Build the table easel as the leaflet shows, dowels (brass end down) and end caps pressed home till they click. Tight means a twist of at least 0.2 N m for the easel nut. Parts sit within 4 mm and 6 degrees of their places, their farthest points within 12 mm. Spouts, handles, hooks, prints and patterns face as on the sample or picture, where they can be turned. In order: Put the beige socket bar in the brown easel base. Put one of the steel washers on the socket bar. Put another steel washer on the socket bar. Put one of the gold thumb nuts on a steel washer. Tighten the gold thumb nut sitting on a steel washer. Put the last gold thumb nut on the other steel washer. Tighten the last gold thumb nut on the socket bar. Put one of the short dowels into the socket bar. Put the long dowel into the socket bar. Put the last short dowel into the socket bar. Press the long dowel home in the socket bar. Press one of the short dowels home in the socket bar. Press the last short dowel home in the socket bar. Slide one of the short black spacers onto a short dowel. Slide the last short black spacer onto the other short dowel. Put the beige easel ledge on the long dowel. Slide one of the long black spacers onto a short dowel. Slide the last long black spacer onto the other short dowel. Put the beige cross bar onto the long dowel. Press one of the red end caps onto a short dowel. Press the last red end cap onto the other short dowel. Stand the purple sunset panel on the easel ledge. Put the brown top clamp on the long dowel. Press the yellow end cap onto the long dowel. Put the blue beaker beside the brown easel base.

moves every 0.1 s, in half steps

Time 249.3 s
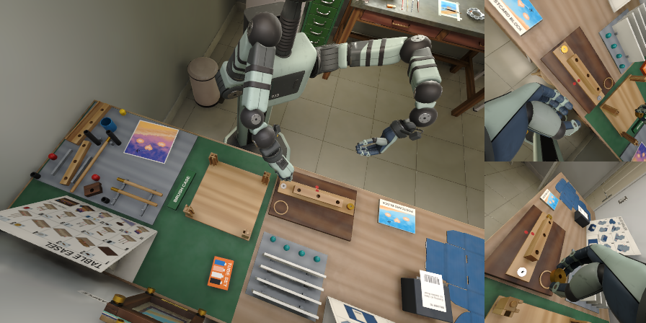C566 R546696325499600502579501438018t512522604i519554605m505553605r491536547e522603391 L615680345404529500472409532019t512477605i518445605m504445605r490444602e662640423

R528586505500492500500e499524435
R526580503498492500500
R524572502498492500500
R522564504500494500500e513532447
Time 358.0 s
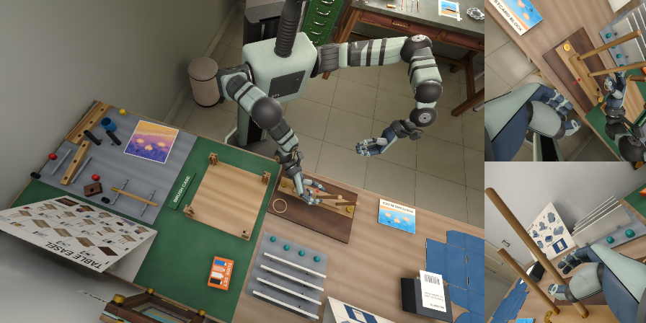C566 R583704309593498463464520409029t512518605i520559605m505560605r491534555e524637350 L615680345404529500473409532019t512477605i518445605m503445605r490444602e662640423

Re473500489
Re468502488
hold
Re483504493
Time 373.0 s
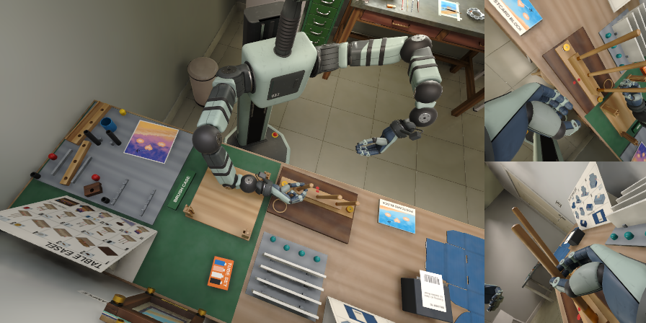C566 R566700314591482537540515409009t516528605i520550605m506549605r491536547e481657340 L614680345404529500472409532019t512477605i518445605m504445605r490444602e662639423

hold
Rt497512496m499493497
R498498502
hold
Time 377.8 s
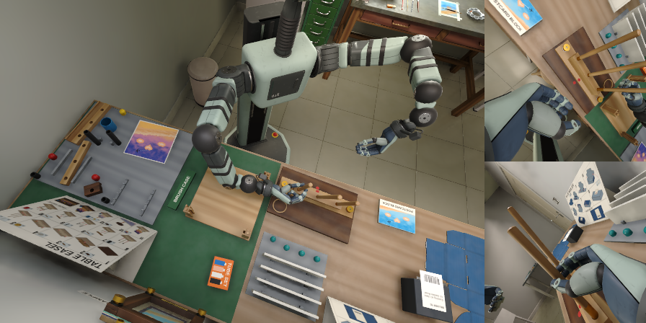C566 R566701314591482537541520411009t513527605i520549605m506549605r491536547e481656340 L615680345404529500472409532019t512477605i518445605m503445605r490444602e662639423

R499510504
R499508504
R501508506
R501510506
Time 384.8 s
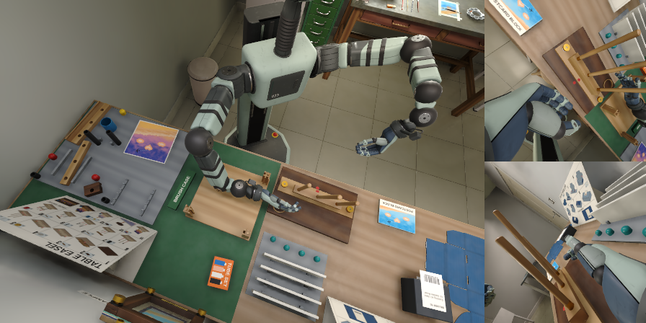C566 R557708311591481537540521411000t548577573i520561596m504582607r487593600e474663341 L614680345404529500472409532019t512477605i518445605m503445605r490444602e662640423

Rt481475516i496456454m501434453r506424461
Rt485482511m501471455r505458449
Rt490490505i500499487
Rm500500494
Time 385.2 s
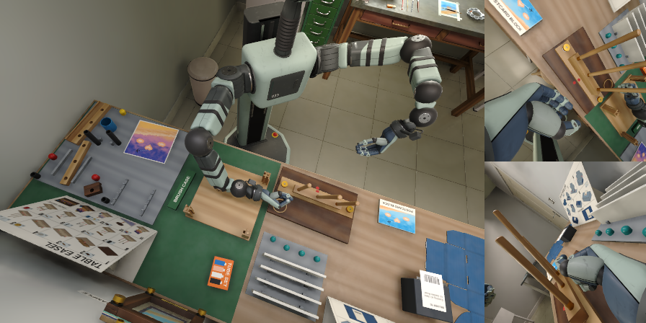C566 R557708311591481537540521411000t531557586i517535555m505533559r492532553e474663341 L614680345404529500472409532019t512477605i518445605m504445605r490444602e662640423

Rt498498500m500501495r500500496
R498492500498500502500
R498484498497498508500t499499499m500500497
R499472492493496515500
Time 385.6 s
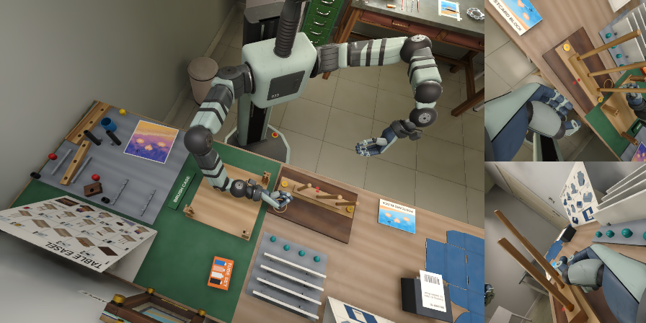C566 R557706311591485538540521411000t529555586i517535554m505534554r492532549e474661341 L614680345404529500472409532019t512477605i518445605m503445605r490444602e662640423

R500458488488494524500
R499448484485494530500
R499446484484492532500
R499444482484492532500
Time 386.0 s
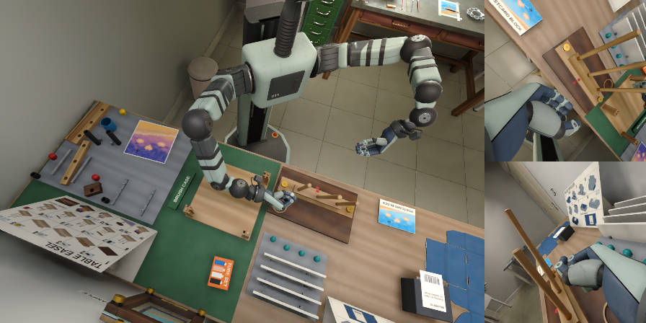C566 R557696307590509543541520411000t529555585i517535554m505534554r492532549e475644345 L614680345404529500472409532019t512477605i518445605m503445605r490444602e662640423

R500444480484494532500
R499444482484494532500
R499444482486492534500
R499442482484492534500
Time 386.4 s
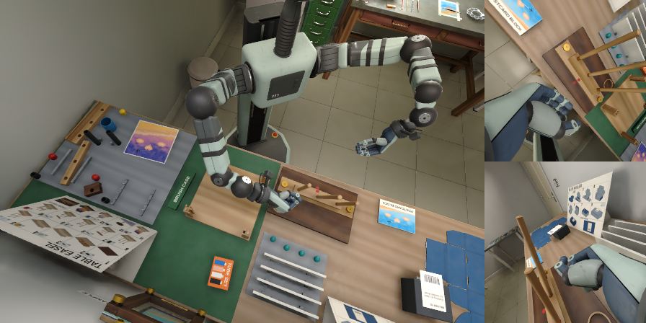C566 R557686302582535545540520411000t529555585i517535554m505534554r492532549e480629352 L614680345404529500472409532019t512477605i518445605m503445605r490444602e662640423

R499444482484492532500
R499446482484494532500
R501444482484494532500
R505444485484492532500
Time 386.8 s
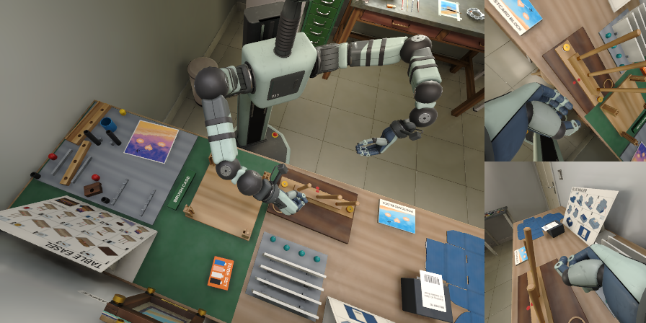C566 R557675298569558543540519410000t529555585i517535554m505534554r492532549e487618359 L614680345404529500472409532019t512477605i518445605m503445605r490444602e662640423

R509446485484492534500
R518448489484492534500
R532452493484494534500
R541454497484494534500
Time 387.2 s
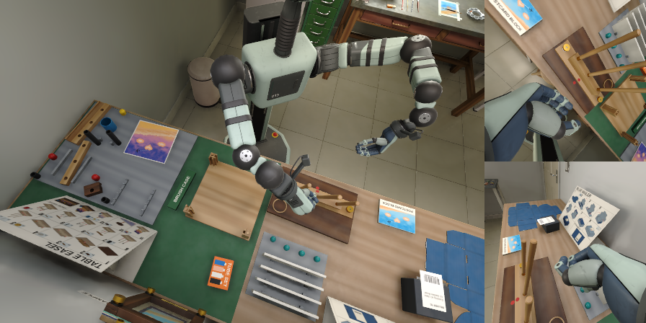C566 R561665295550578538540519410000t529555585i517535554m505534554r492532549e498613364 L614680345404529500472409532019t512477605i518445605m504445605r490444602e662640423

R547454498484492534500
R549456498484492532500
R551458501486494534500
R552470507486494532500
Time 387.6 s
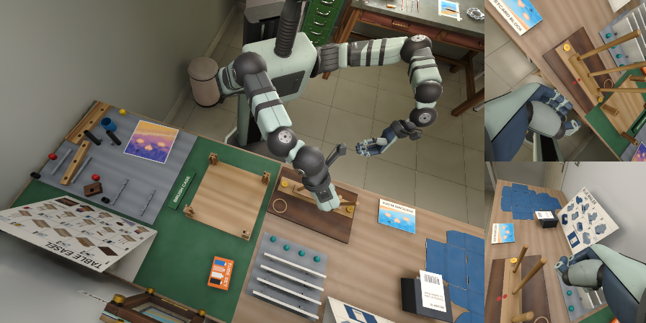C566 R571657295527591531540519410000t529555585i517535554m505534554r492532549e512613366 L615680345404529500472409532019t512477605i518445605m503445605r490444602e662640423

R554486516485494530500
R547498520488494524500
R533506520491496517500
R516506513496498510500
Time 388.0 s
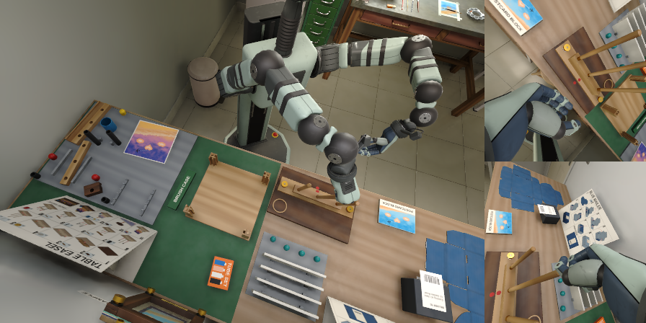C566 R580657298511596524540518410000t529555585i517535554m505534554r492532549e524614370 L615680345404529500473409532019t512477605i518445605m503445605r490444602e662640423

hold
hold
R496500501
hold
hold
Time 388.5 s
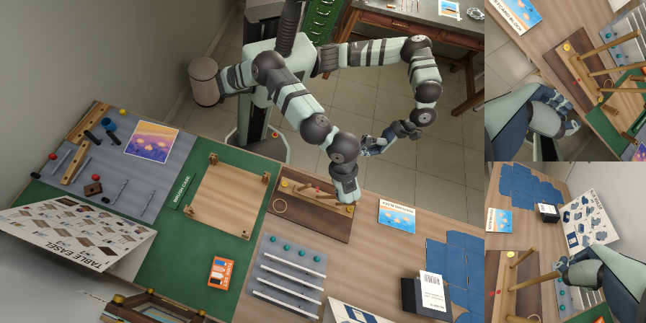C566 R580657298510596525540519410000t529555585i517535554m505534554r492532549e525614370 L615680345404529500473409532019t512477605i518445605m504445605r490444602e662640423

hold
R498502502
R498506500
R498510498498500502500
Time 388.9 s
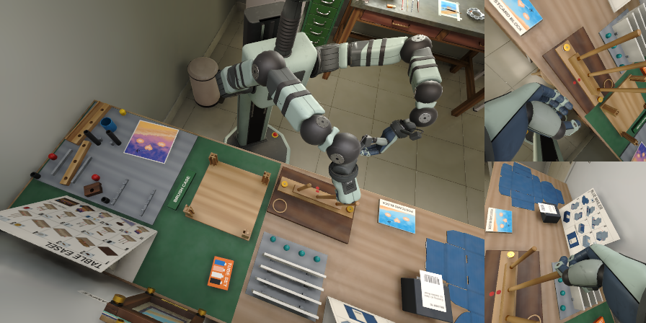C566 R581658298510596525540519410000t529555585i517535554m505534554r492532549e525614370 L615680345404529500473409532019t512477605i518445605m503445605r490444602e662640423

R498510498
R498508498
R496508497
R496510499
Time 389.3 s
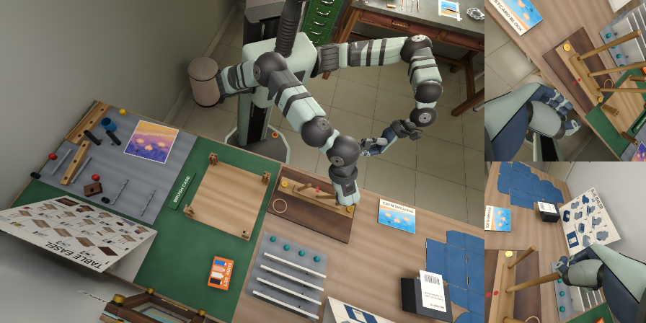C566 R581660297509597524540518410000t529555585i517535554m505534554r492532549e526615370 L615680345404529500473409532019t512477605i518445605m503445605r490444602e662640423

R498510502
R498508502
R497508504
R497510506
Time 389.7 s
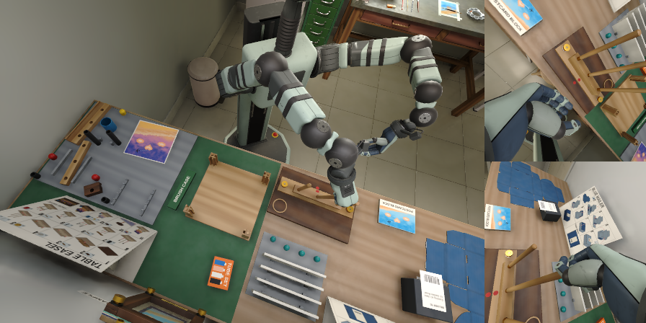C566 R581663297509597524540518410000t529555585i517535554m505534554r492532549e526615370 L615680345404529500473409532019t512477605i518445605m503445605r490444602e662640423

R499510506
R499510504
R499510504
R497510506
